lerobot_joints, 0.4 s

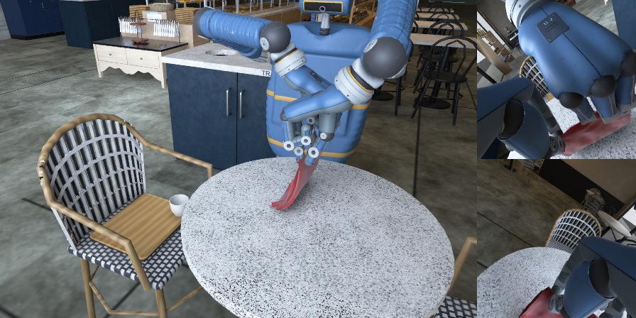R joints 111 9 79 73 -49 -58 -34, 649 163 926, -1 0 -100, 1 100 0, 0, tips 27 63 197, 31 88 199, 11 72 101, -19 69 90. L joints 128 0 -4 54 -138 78 77, 786 162 927, 1 -2 -100, 1 100 -2, 0, tips 26 -60 198, 31 -85 201, 11 -72 101, -19 -69 90. Torso joints 55. Camera 1571 354 1345, -79 -39 -48, -45 90 1
{"right_j1.pos": 110.6, "right_j2.pos": 9.3, "right_j3.pos": 79.4, "right_j4.pos": 72.8, "right_j5.pos": -48.9, "right_j6.pos": -57.6, "right_j7.pos": -33.7, "right_grip.pos": 0, "right_thumb_x.pos": 26.7, "right_thumb_y.pos": 62.8, "right_thumb_z.pos": 196.8, "right_index_x.pos": 30.6, "right_index_y.pos": 88.3, "right_index_z.pos": 198.9, "right_middle_x.pos": 11.2, "right_middle_y.pos": 72.3, "right_middle_z.pos": 100.7, "right_ring_x.pos": -18.6, "right_ring_y.pos": 68.8, "right_ring_z.pos": 89.7, "left_j1.pos": 127.7, "left_j2.pos": -0.3, "left_j3.pos": -3.7, "left_j4.pos": 54.3, "left_j5.pos": -138.1, "left_j6.pos": 78.4, "left_j7.pos": 76.7, "left_grip.pos": 0, "left_thumb_x.pos": 26.0, "left_thumb_y.pos": -60.4, "left_thumb_z.pos": 197.8, "left_index_x.pos": 30.6, "left_index_y.pos": -84.8, "left_index_z.pos": 200.8, "left_middle_x.pos": 11.2, "left_middle_y.pos": -72.2, "left_middle_z.pos": 101.2, "left_ring_x.pos": -18.5, "left_ring_y.pos": -69.1, "left_ring_z.pos": 90.3, "t1.pos": 55.2}

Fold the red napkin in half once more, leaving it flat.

{"right_j1.pos": 108.0, "right_j2.pos": 3.0, "right_j3.pos": 78.1, "right_j4.pos": 68.6, "right_j5.pos": -50.4, "right_j6.pos": -53.8, "right_j7.pos": -33.0, "right_grip.pos": 0, "right_thumb_x.pos": 27.4, "right_thumb_y.pos": 67.3, "right_thumb_z.pos": 195.6, "right_index_x.pos": 30.4, "right_index_y.pos": 84.8, "right_index_z.pos": 197.6, "right_middle_x.pos": 11.2, "right_middle_y.pos": 72.4, "right_middle_z.pos": 100.6, "right_ring_x.pos": -18.6, "right_ring_y.pos": 68.8, "right_ring_z.pos": 89.6, "left_j1.pos": 125.4, "left_j2.pos": 3.6, "left_j3.pos": -5.0, "left_j4.pos": 55.2, "left_j5.pos": -139.7, "left_j6.pos": 77.9, "left_j7.pos": 72.0, "left_grip.pos": 0, "left_thumb_x.pos": 28.9, "left_thumb_y.pos": -84.3, "left_thumb_z.pos": 189.3, "left_index_x.pos": 35.3, "left_index_y.pos": -57.6, "left_index_z.pos": 190.6, "left_middle_x.pos": 10.9, "left_middle_y.pos": -71.7, "left_middle_z.pos": 101.1, "left_ring_x.pos": -18.5, "left_ring_y.pos": -69.3, "left_ring_z.pos": 90.4, "t1.pos": 55.8}
